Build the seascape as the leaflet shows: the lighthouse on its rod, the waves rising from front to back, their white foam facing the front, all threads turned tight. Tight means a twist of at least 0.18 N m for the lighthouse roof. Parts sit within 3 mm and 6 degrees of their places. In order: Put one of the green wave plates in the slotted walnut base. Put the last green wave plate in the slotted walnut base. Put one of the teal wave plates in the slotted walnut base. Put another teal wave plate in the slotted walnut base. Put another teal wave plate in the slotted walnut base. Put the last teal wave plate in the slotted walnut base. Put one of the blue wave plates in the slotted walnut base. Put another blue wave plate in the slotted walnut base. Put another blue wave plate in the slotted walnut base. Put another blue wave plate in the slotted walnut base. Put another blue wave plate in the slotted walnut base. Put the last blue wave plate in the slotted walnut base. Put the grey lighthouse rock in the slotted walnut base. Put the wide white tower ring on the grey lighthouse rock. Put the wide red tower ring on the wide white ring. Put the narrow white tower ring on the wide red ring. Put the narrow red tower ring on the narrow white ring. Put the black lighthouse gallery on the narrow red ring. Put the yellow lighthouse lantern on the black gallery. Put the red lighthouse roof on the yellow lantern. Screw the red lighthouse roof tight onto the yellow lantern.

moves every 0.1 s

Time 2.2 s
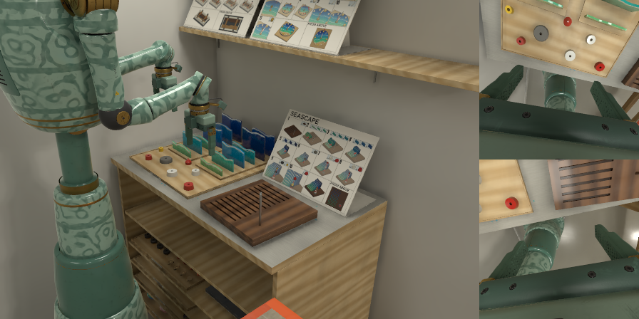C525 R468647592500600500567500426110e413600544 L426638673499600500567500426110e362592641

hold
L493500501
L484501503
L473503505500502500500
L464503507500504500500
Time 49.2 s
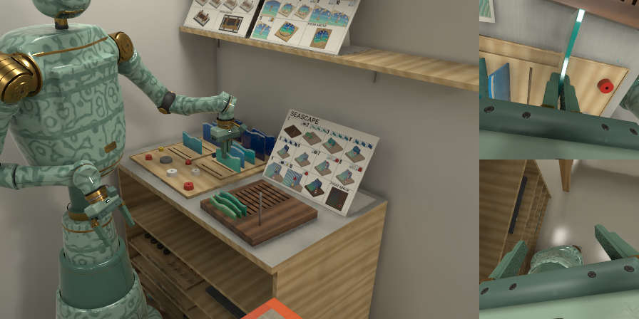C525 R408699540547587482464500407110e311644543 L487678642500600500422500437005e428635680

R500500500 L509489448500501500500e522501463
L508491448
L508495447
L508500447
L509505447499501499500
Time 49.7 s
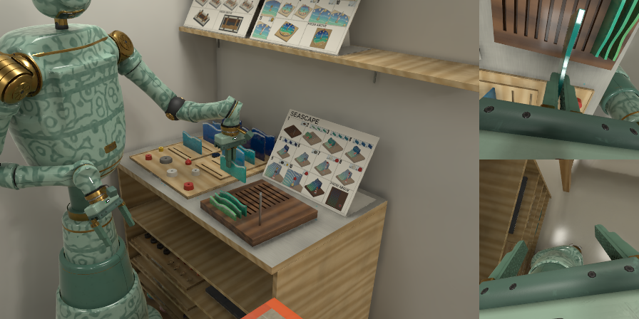C525 R408699540547587482464500407110e311644543 L492675614499600501421500438005e439634659

L509508448
L508512454
L507516462
L505520474
L502520486
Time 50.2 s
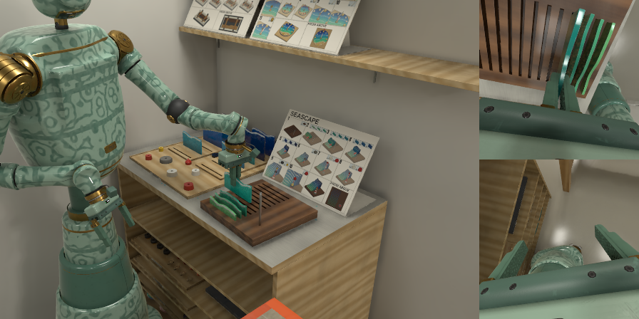C525 R408699540546587482464500407110e311644543 L496683591499600500421500439005e444630640

L501513495
L500505500
hold
hold
hold
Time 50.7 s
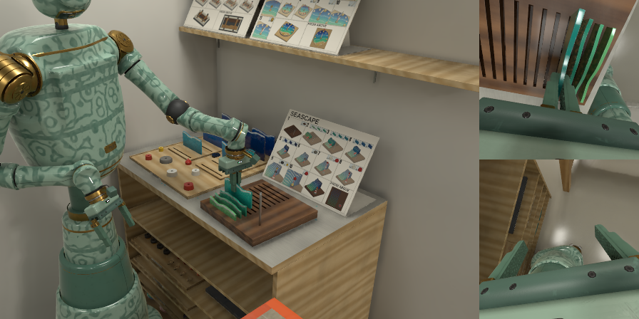C525 R408699540546587482464500407110e311644543 L497686590500600500421500439005e443630639

L500502500499500499500
L499504500498500498500
L499505500498500498500
L499505501498500499500
L500505501498500499500
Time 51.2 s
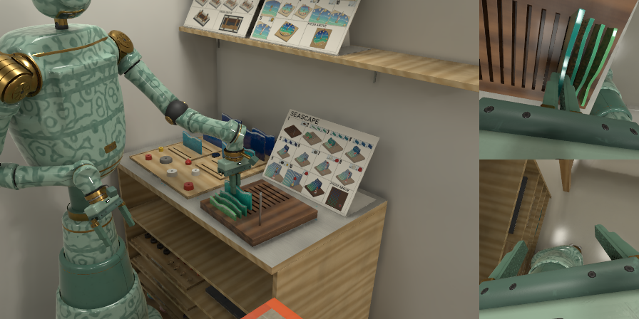C525 R408699540546587482464500407110e311644543 L496689590502600497421500439005e442631640

L500505500
L500505500
L499505500
L499505501
L498505502
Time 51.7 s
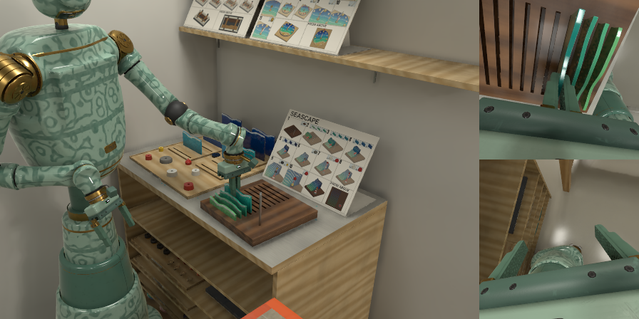C525 R408699540546587482464500407110e311644543 L496691590503600496421500439005e442632641

L499505501
L499505500501500501500
L500504500502500502500
L500503500502500503500
L501503500500500504500
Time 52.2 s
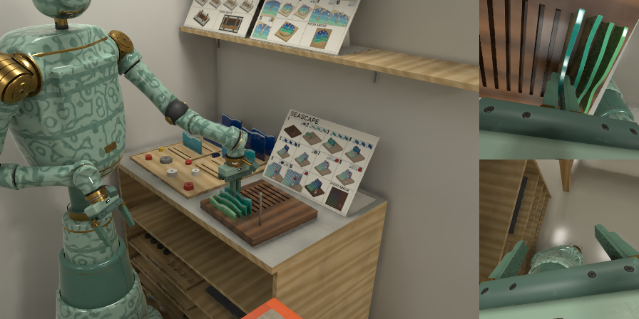C525 R408699540546587482464500407110e311644543 L496694590500600498421499439005e442631639

L501502500499500505500
hold
hold
hold
L500501500500500500510
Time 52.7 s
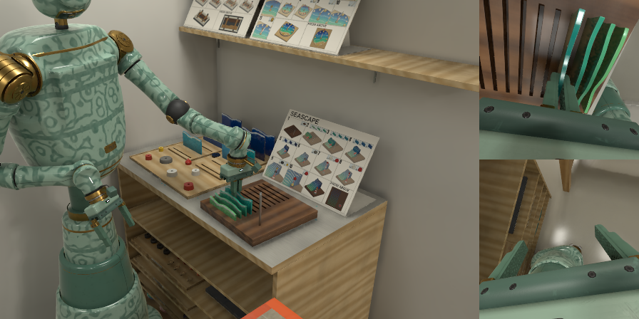C525 R408699540546587482464500407110e311644543 L497694590496600497421495439008e443630637

L500501500500500500504
hold
hold
hold
hold
L499498500502500498500
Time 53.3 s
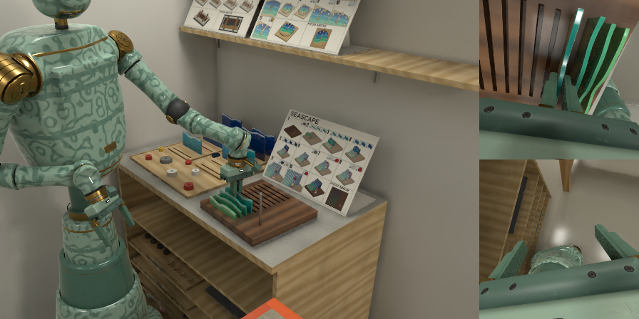C525 R408699540546587482464500407110e311644543 L497695590497600497421495439009e443630637

L498494499504500495500
L498481499
L500469501
L501466507
L501470514
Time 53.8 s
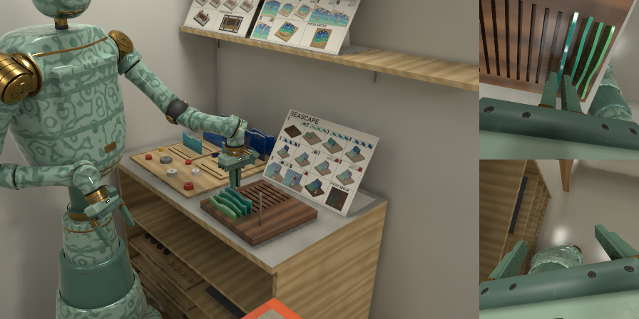C525 R408699540546587482464500407110e311644543 L496682592501600500421501439009e443631640

L501476526
L502480537
L503485548
L504490553
L504494556
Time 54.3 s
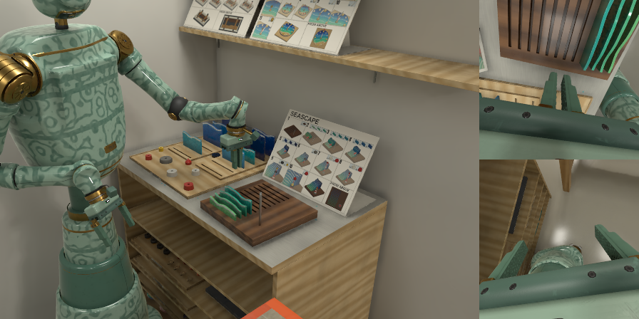C525 R408699540546587482464500407110e311644543 L498674611501600500421501439009e442632655

L503496556500499501500e493500537
L503497555e491499535
L503498555e492497534
L503500555e491495533
L503503555e490495531
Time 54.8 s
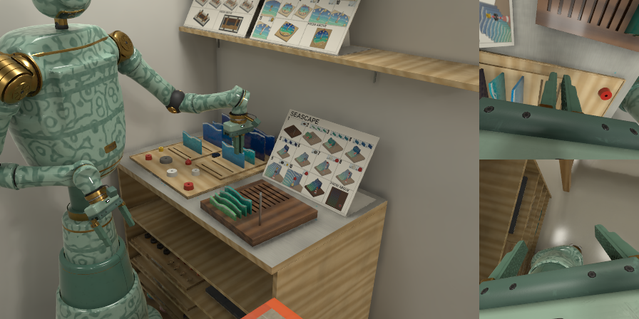C525 R408699540546587482464500407110e311644543 L499673644501600500421500438009e437631674

L503504554500499500500e490495528
L503505554
L503505555
L504506555501499500500
L504507555
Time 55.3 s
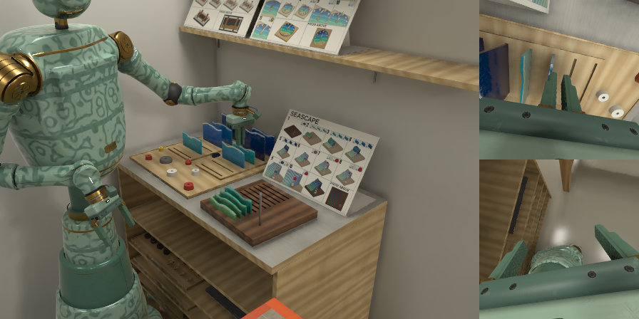C525 R408699540547587482464500407110e311644543 L501676673500600500422500437009e431628689

L503507553e494493514
L503508549500500500500e496494511
L502510544e499494508
L502511534e500496505
L502511523
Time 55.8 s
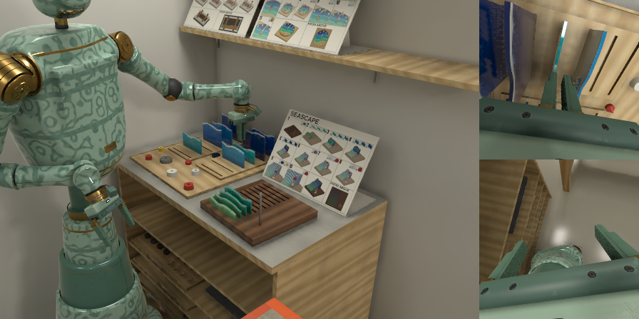C525 R408699540546587482464500407110e311644543 L502681696500600500422500437009e430624694

L501508512
hold
hold
hold
hold
hold
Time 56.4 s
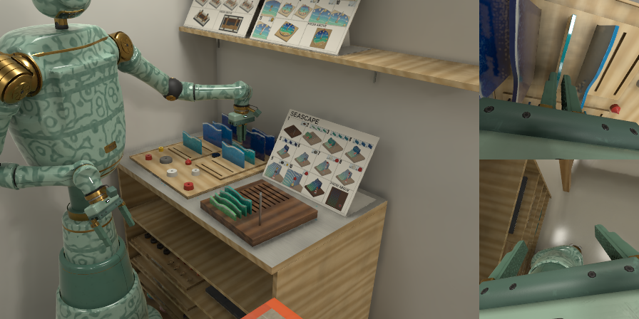C525 R408699540546587482464500407110e311644543 L502682698500600500422500437009e430624694

Le501492509
Le502483516
Le503478518
Le504478516
Le504478514
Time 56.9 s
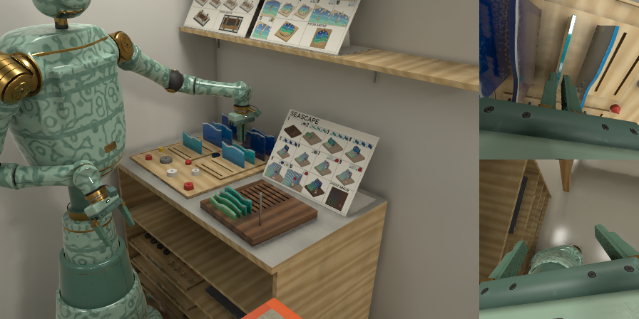C525 R408699540546587482464500407110e311644543 L502682697500600501422500437009e431616701

Le505478512
Le506479510
Le506481508
Le506482506
Le506483504
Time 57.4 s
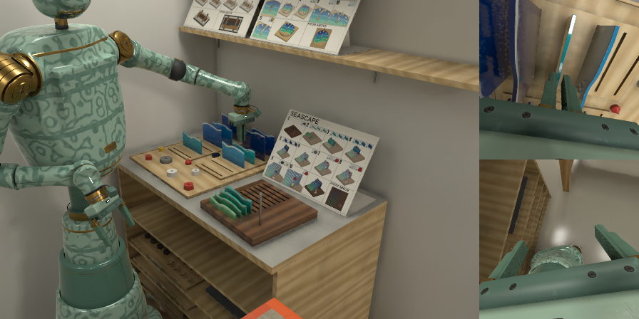C525 R408699540546587482464500407110e311644543 L502682697500600500422500437009e434605706

L500499501
hold
hold
hold
L499512499500499500513
